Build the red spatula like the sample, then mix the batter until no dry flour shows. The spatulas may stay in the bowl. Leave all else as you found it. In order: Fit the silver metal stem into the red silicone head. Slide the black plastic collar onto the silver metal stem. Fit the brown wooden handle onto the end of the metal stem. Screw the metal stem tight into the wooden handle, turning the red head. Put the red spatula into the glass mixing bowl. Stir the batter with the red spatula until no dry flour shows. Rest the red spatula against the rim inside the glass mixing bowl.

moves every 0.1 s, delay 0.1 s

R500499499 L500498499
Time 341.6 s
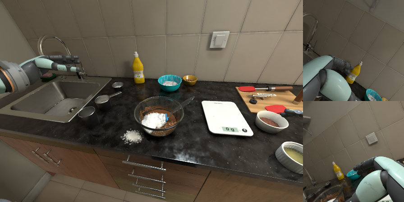C538 R573555289408522532528482594081t513490603i518589604m503590605e619595195 L446528333586523546547500412081t513510603i518411604m503411605e374573270 E525530

E490501
E464504
E432508
L500499498 E408511
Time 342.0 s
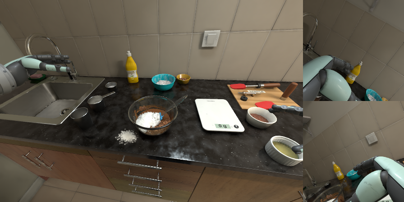C539 R568555295405522524520482596081t513490603i518589604m503590605e622595205 L437527328582523553554500416081t513510603i518411604m503411605e371573260 E520530

E402511
E418509
E449506
hold
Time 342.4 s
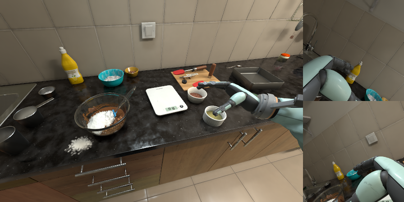C542 R537553315403522486482482597081t513490603i518589604m503590605e621594253 L404526297556523580582500443081t513510603i518411604m503411605e369572209 E497533

hold
hold
hold
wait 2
R500497498 L500497498
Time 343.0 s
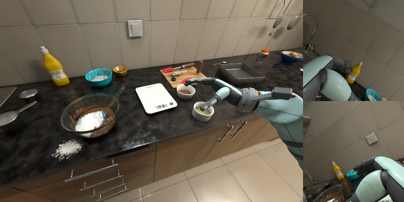C542 R533553317404522481477482596081t513490603i518589604m503590605e620593259 L401526292552523583585500447081t513510603i518411604m503411605e370572202 E494533

R500491498e505486497 L500491497e500487490
R501482497501500500500e509471494 L501483497501500500500e501472481
R501476496e508465494 L501477496e501465481
R501476497e506466496 L501476497e500465487
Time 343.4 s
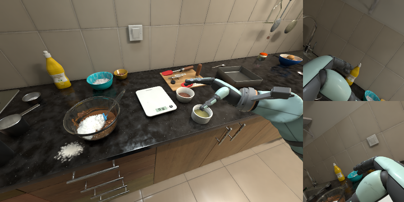C541 R533553319404522482477481596081t513490603i518589604m503590605e622592260 L400526293552522583585500447081t513510603i518411604m503411605e370570200 E494533

R501480500e504470496 L500479500e500469491
R500487502e502476495 L500486502e500475492
R500495502499500500500e502485497 L500494502499500500500e501486495
R500499501e502494499 L500499501e500496498
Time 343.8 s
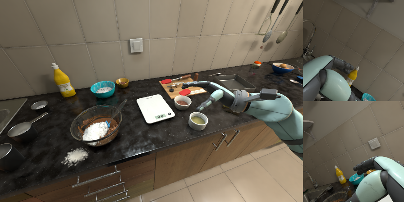C539 R532555324404522481477481596081t513490603i518589604m503590605e623588264 L400528299552522583585500447081t513510603i518411604m503411605e369567200 E494533

hold
hold
hold
hold
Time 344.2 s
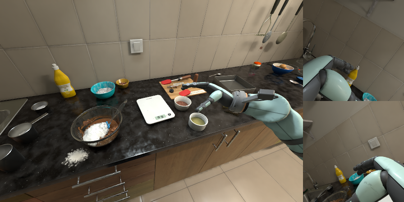C539 R532556325404522481477482596081t513490603i518589604m503590605e623587263 L400529299552523582585500447081t513510603i518411604m503411605e369565199 E494533

B501496501
B504489503
B508480506
B511472509
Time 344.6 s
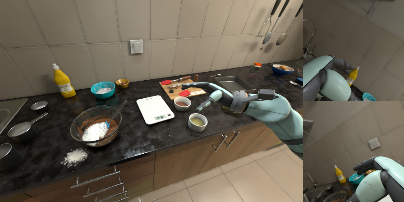C539 R532555325404523481477482596081t513490603i518589604m503590605e624587263 L400529299552522583585499447081t513510603i518411604m503411605e370565200 E494533

B514464511
B517457512
B519451514
B521446516
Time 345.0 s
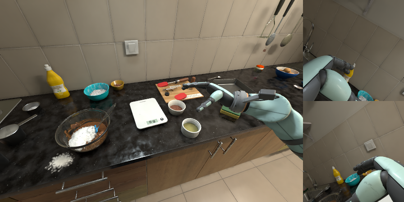C539 R532555325404522481477482596081t513490603i518589604m503590605e622587261 L400528299552522583585500447081t513510603i518411604m503411605e367565200 E494533

B522442517
B523440518
B525438519
B525437519
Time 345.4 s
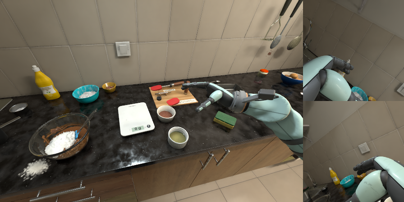C539 R532555325404522481477482596081t513490603i518589604m503590605e621587261 L400529299552522583585500447081t513510603i518411604m503411605e366565199 E494533

B524437519
B524440518
B523443517
B520447515
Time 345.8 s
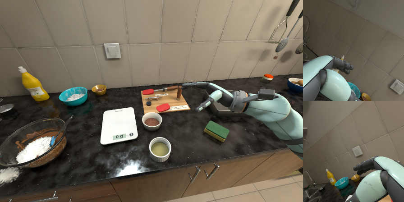C539 R532556325404522481477482596081t513490603i518589604m503590605e620587261 L400528299552523583585500447081t513510603i518411604m503411605e365565199 E494533

B518452514
B516458513
B514466510
B511473508
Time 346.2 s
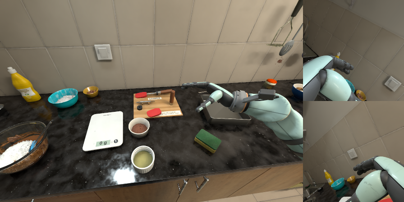C539 R532556324404522481477482596081t513490603i518589604m503590605e621587261 L399528299552523583585500447081t513510603i518411604m503411605e366565199 E494533

B507481506
B503490503
hold
hold
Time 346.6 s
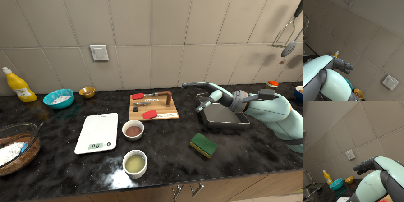C539 R532556324404522481477482596081t513490603i518589604m503590605e622587262 L399528299552523583585500447081t513510603i518411604m503411605e368566198 E494533

hold
hold
hold
hold
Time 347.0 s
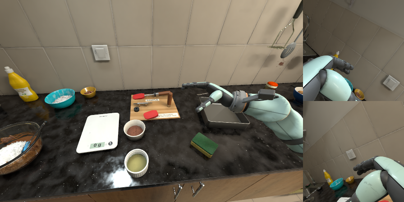C539 R532555325404522481477482596081t513490603i518589604m503590605e624587263 L400529299552522583585499447081t513510603i518411604m503411605e370565200 E494533

hold
hold
hold
hold
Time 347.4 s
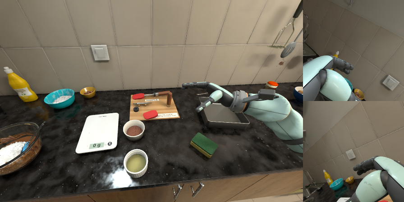C539 R532555325404522481477482596081t513490603i518589604m503590605e623587263 L400528299552522583585500447081t513510603i518411604m503411605e369565200 E494533

Le499505504
Le499513515
Le499520523
Le500521527
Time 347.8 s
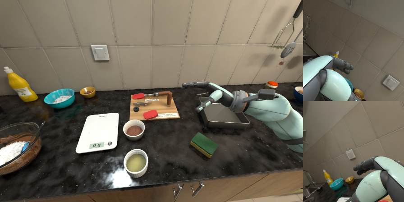C539 R532556325404522481477482596081t513490603i518589604m503590605e623587263 L400528299552522583585500447081t513510603i518411604m503411605e369568203 E494533

Le501521528
Le502521529
L501499499e503518528
R501500501501500498500 L505502503499502502500
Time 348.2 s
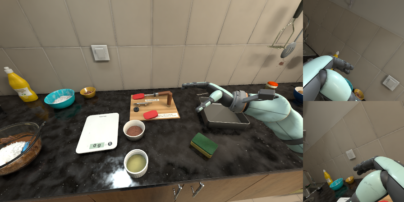C539 R532556325404522481477482596081t513490603i518589604m503590605e624587263 L400529299552522583585500447081t513510603i518411604m503411605e369578215 E494533

R501501504502500496500 L510505507498503505500
R502503508503501493500 L517510512498505509500
R502505511504501491500 L523515518497507511500
R501506514505501489500 L526517522496509513500
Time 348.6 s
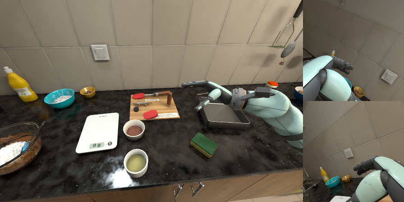C539 R533557328406530483476481595081t513490603i518589604m503590605e624584265 L405533304554530578581506442081t513510603i518411604m503411605e369579220 E494533

R501508517505501487500 L528519524495510515500
R502508518505501486500 L529520525495510515500
R502508518506502486500 L529520525495510515500e497482521
R502508517506502486500 L530519524495510515500e498481525
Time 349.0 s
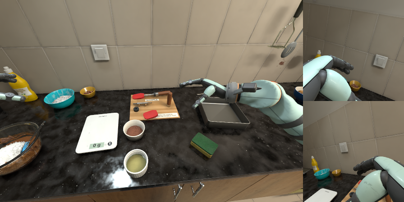C539 R533562336414549487473478594081t513490603i518589604m503590605e624577270 L418543315556548567569518430081t513510603i518411604m503411605e368573226 E494533

R502508517506502486500 L530519524495510515500e500479528
R502508517506502485500 L530520524495510515500e503482532
R502508517506501485500 L530520525495510515500e507491539
R501508518506501486500 L530520525496510515500
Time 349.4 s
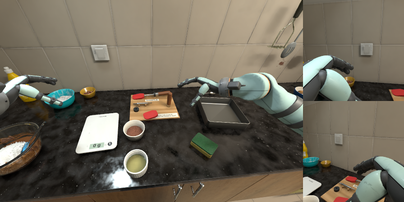C539 R534567344427568495471476592081t513490603i518589604m503590605e623570276 L431553326552566555552526419081t513510603i518411604m503411605e368565239 E494533

R501509518506502486500 L530520525496510515500
R501508517506502486500 L531519525495510515500e521513546
R501508516506501486500 L531520525495510515500e526514545
R500508516507501486500 L531520525495510515500e527510541
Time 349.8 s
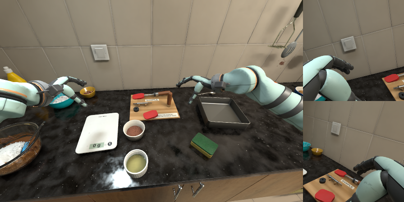C539 R535572353443582503467474591081t513490603i518589604m503590605e620565281 L444563337542580542532530410081t513510603i518411604m503411605e375567258 E494533

R501508517507502486500 L532520525495510515500
R501508517506502486500 L532520525495510515500
R500509517506501486500 L531520525495510514500
R500509517506501486500 L531521525496510514500
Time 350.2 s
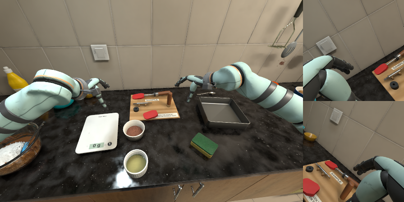C539 R536577361462592512463473589081t513490603i518589604m503590605e616561287 L457573348527591530511528405081t513510603i518411604m503411605e387569275 E494533

R500509516506502486500 L531521524496510515500
R500508514505501488500 L529519522496509514500
R500506512505501490500 L527517520496508512500
R500504509504501492500e492494508 L521514516497507510500
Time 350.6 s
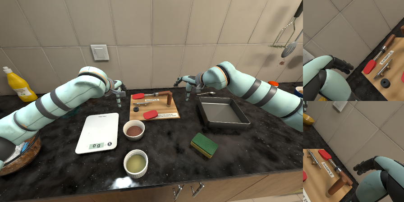C539 R537581369481596520459474588081t513490603i518589604m503590605e611559292 L470583359510597520492521403081t513510603i518411604m503411605e402569288 E494533

R499502506503501494500e494492506 L514509511498505507500
R499500502 L507504505
R499499499501500499500 L502500500
hold
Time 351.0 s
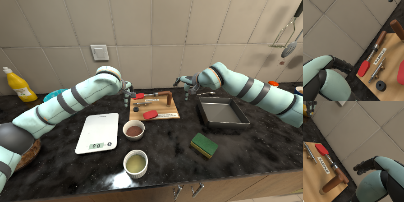C539 R537583372488596523458474587081t513490603i518589604m503590605e609557294 L475587363503599517484517403081t513510603i518411604m503411605e411568292 E494533

hold
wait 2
L499498499
R499497498 L499497498
hold
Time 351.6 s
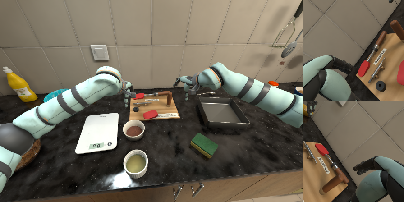C539 R537583372488596524458474587081t513490603i518589604m503590605e609557294 L475587363503599517485517403081t513510603i518411604m503411605e411569292 E494533

hold
hold
L504503500499498500500t500495501i500505501m500505500
L511509502498495500500t500490501i500510501m500511500
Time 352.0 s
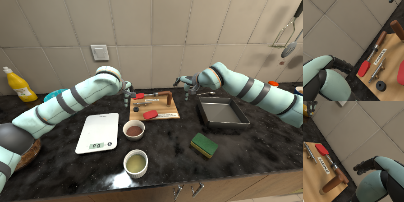C539 R537583372488596524458474587081t513490603i518589604m503590605e609557294 L475587363503599517485517403081t513510603i518411604m503411605e411568293 E494533

L520518504497490500500t500492501m500512500
L528525506495485500500t500495500m500505500
L532529507494483500500t500498500
L533530507494482500500t500489501i500507501m500503500
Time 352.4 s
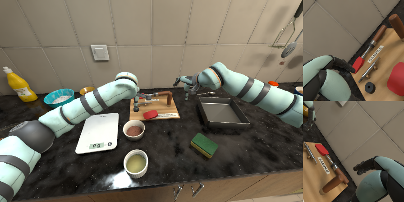C539 R537583372488596524458474587081t513490603i518589604m503590605e609557294 L485596366501599510503510401067t513501605i518421605m503421605e422570296 E494533

L533530506495483499500t500498500i500502500m500502500
L530528505495484499500t500491500i500506500m500503500
L521520504496488500500t501480498i500513499m500507499
L513512502498493500500t500503500i500498500m500501500
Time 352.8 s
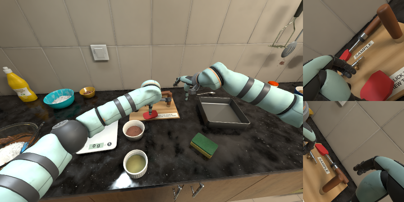C539 R537583372488596524458474587081t513490603i518589604m503590605e609557294 L499610368500600501527501404056t513494605i518426606m504424605e444572298 E494533

L505504500500496499500m500498500
L500500499
L499499498500500500500m500498500
hold
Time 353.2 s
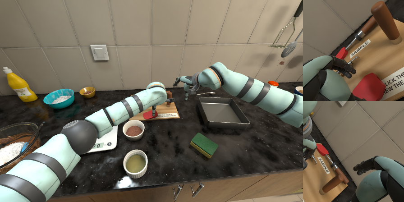C539 R537583372488596524458474587081t513490603i518589604m503590605e609557294 L501612369500600500532500405061t513497605i518424606m503424605e451572298 E494533

hold
L499501499
L499504498
L499508498
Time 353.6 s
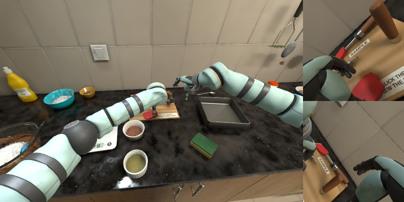C539 R537583372488596524458474587081t513490603i518589604m503590605e608557294 L501613369500600500532500405062t513498605i518423606m503423605e451572298 E494533

L499510498
L499509498
L499507498
L499504498
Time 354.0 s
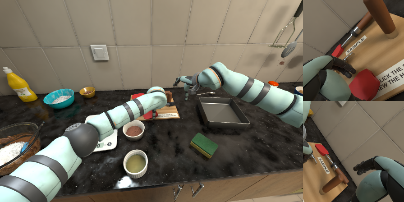C539 R537583372488596524458474587081t513490603i518589604m503590605e609557294 L502618369500600500532500405062t513498605i518423606m503423605e452574297 E494533

L499502498
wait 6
L499498498
hold
L498498498
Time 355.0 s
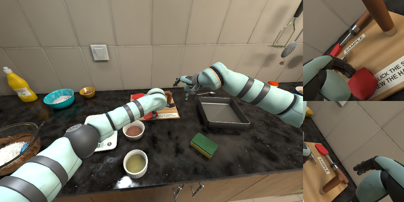C539 R537583372488596524458474587081t513490603i518589604m503590605e609557294 L502619369500600500532500405062t513498605i518423606m503423605e452575297 E494533

hold
Li500501499m500503500
Lt500497499i500503499m500505500
Li500504500m500505500
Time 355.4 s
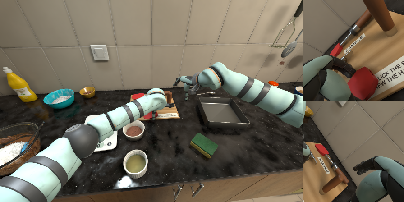C539 R537583372488596524458474587081t513490603i518589604m503590605e609557294 L501619369500600500532500405062t513498605i518424605m503424605e452575297 E494533

Li500506500m500505500
Lt500495500i500506500m500505500
Lt500494500i500506500m500505500
Lt500494500i500506500m500505500
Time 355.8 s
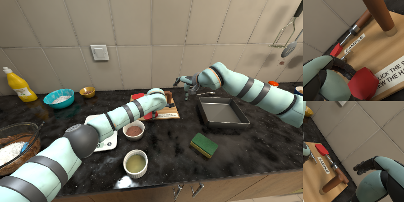C539 R537583372488596524458474587081t513490603i518589604m503590605e609557294 L501619369500600500532500405052t513495604i518430605m504430605e452575297 E494533

Lt500494500i500503500m500502500
Lt501480498i500511499m500506499
Lt502467493i499519496m500510497
Lt503464491i499522495m500512497
Lt503464490i499525494m500514496
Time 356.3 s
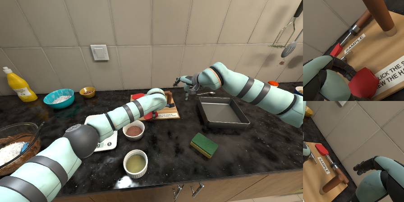C539 R537583372488596524458474587081t513490603i518589604m503590605e609557294 L501619369500600500532500405045t513490604i518433605m503432605e452575297 E494533

Lm500514497
hold
hold
Lt503465489
Li500519496
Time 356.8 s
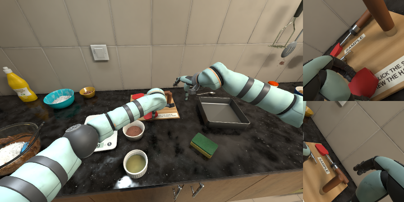C539 R537583372488596524458474587081t513490603i518589604m503590605e609557294 L501619369500600500532500405042t513489605i517434605m503434605e452575297 E494533

Lt502465489
Lt501465489
Lt500466489i500521495
hold
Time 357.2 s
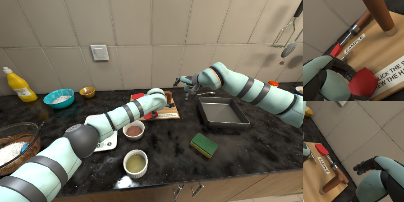C539 R537583372488596524458474587081t513490603i518589604m503590605e609557294 L501619369500600500532500405042t513488604i517434605m503434605e452575297 E494533

hold
hold
hold
Rt500505501i500495501m500494500 L499496498
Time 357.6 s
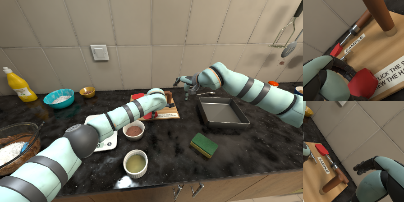C539 R537583372488596524458474587081t513490603i518589604m503590605e609557294 L501619369500600500532500405042t511488604i518434605m503433605e452575297 E494533

Rt500511501i500489501m500489500 L499494498
Rt500511501i500488501m500488500 L499487498
Rt500512500i500489500m500488500 L499479496
Rt500511500i500489500m500488500 L498469493500501499500
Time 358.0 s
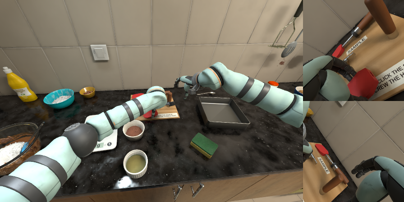C539 R537583372488596524458474587065t513500605i518577606m503578605e609557294 L502615368500600500532500405042t511488604i518434605m503433605e451574297 E494533

R498499498t500512500i500489500m500488500 L494461491500501498500e486486505
R493501500500501499500t500512500i500489500m500488500e494497505 L484460487498503494500
R486505503500503499500t500511500i500490500m500489500e488495510 L473463483496505489500
R475510506500505500500t500504499i500497499m500498499e481502515 L465469482495506486500
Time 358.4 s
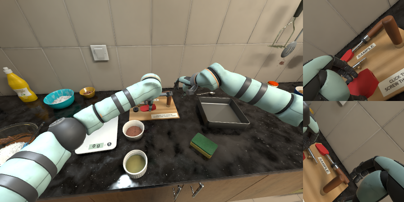C539 R535584372489597524459474587038t513514605i518564606m503564605e607556295 L497600364507600498528496404039t510486604i518436605m503433606e443570299 E494533

R466516509500506500500t501518496i500488497m500494498e472509520 L461474482495506484500
R461519511500507500500t500502500i500498500m500498500e465506522 L460475482495506484500
R459521511500508500500t501507499i500494499m500497500e460506522 L461475482494507484500
R458521511501509500500t502518493i499487496m500492498e455509521 L462476481494507484500
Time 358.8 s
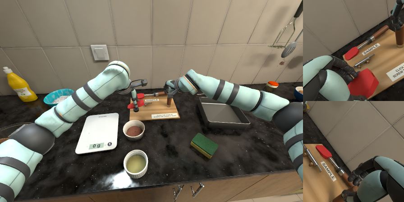C539 R521592377491597524468475591021t513524603i518556605m504559605e597558302 L482588356529595490517485403039t510485604i518436605m503433606e421572295 E494533

R457522511501509500500t500496501i500502501m500500501e451504519 L462476481495507484500
R457521512500508500500t499492502m500502501e448495516 L461475482495507484500
R458521512500508500500e445492513 L462476482494507484500
R460520511501508500500e444494508 L464477483494507484500
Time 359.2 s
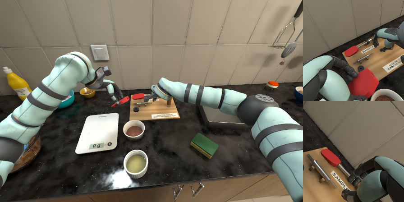C539 R503602383495597524480475595021t513524604i518556605m503558605e576558311 L466578348549584479501475403039t510485604i518436605m503433606e404574287 E494533

R465518510501507500500e445496504 L468479485495506486500
R475512507501505500500e457497500 L477484488497504490500
R485507503501504500500e470499498 L486490492498503493500
R494502501e484499498 L495494496
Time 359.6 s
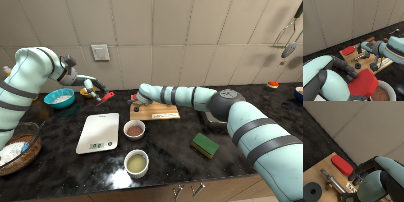C539 R489610387498597526489474596026t513520604i518558606m503559605e555555313 L454570342562573471489471405039t510485604i518436605m503433606e395574280 E494533

Re494502500 L500497498
hold
hold
hold
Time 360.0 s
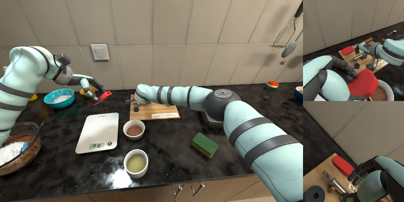C539 R488610388498597526490474596026t513520604i518558606m503559605e551555312 L453569342563571469488471405039t510485604i518436605m503433606e393574279 E494533

hold
R501498498 L502499498
R502498498 L503499499
hold
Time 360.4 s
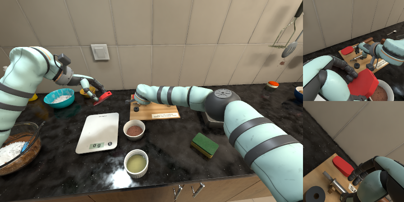C539 R488610388498596526490474596026t513520604i518558606m503559605e551555313 L453569342563571470488471405039t510485604i518436605m503433606e394574279 E494533

L502498499
hold
hold
R502500500
R503503501e496502499
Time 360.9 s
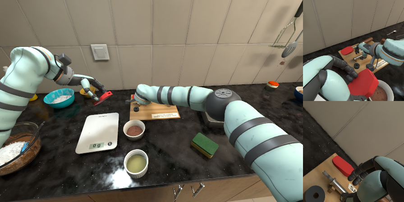C539 R488610388498596526490474596026t513520604i518558606m503559605e552554313 L454569342563571470488470405039t510485604i518436605m503433606e394574279 E494533

R503506503e493503499
R504508504e493505499
R503509502
R502506501
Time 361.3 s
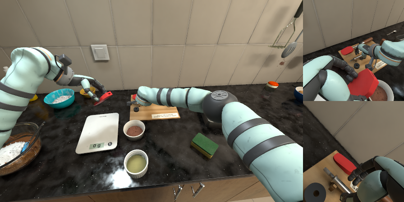C539 R489614390498597526490474596026t513520604i518558606m503559605e550555312 L454569342563571470488470405039t510485604i518436605m503433606e394574279 E494533

R501503500
R501501500
R501500499
hold
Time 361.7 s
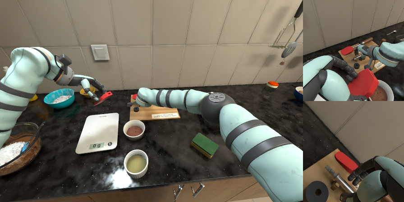C539 R489616390498597526490474596026t513520604i518558606m503559605e549557312 L454569342563571470488470405039t510485604i518436605m503433606e394574279 E494533

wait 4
R502498499
hold
hold
Rt501506500i500494500m500494500
Rt500508500i501495500
Rt500508500i501494500m500494500
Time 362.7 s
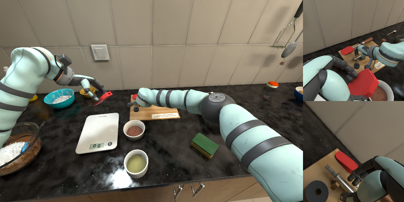C539 R489616390498596526490474596021t513523604i518556606m503556605e549557312 L454569342563571470488470405039t510485604i518436605m503433606e394574279 E494533

Rt501509500i500493499m500493499
Rt501509499i499493499m500493498
Rt501511498i499493498m500492498
Rt501514497i499492498m500492498
